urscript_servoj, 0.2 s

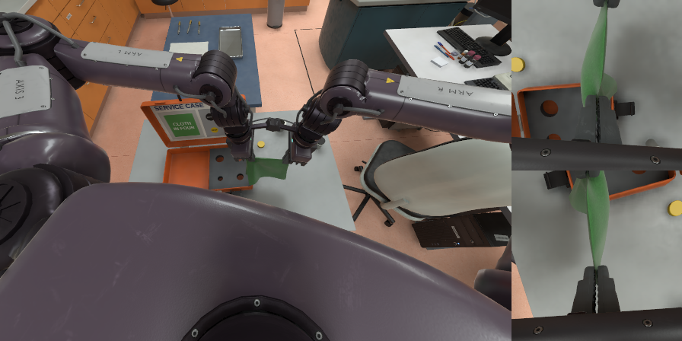R joints 95 24 -101 109 -69 5 72, 398 0 1004, -5 21 -98, 97 24 0, 3. L joints 94 51 -100 129 -71 -3 90, 370 111 1004, 4 -20 -98, -97 -24 0, 2. Torso joints 809. Base. Head 18 65. Camera 116 9 1497, 39 14 -91, 31 -95 -1
servoj([1.6590, 0.4177, -1.7554, 1.9022, -1.2035, 0.0919, 1.2507]) # right
rq_move(249) # right
servoj([1.6415, 0.8986, -1.7528, 2.2478, -1.2323, -0.0466, 1.5739]) # left
rq_move(251) # left
set_torso([0.809])
set_base([0.000, 0.000, 0.0000])
set_head([0.3155, 1.1381])

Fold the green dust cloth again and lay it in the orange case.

servoj([1.6605, 0.4046, -1.7537, 1.9006, -1.2079, 0.0900, 1.2621]) # right
rq_move(250) # right
servoj([1.6411, 0.9169, -1.7535, 2.2576, -1.2283, -0.0480, 1.5643]) # left
rq_move(255) # left
set_base([-0.011, 0.030, 0.0849])
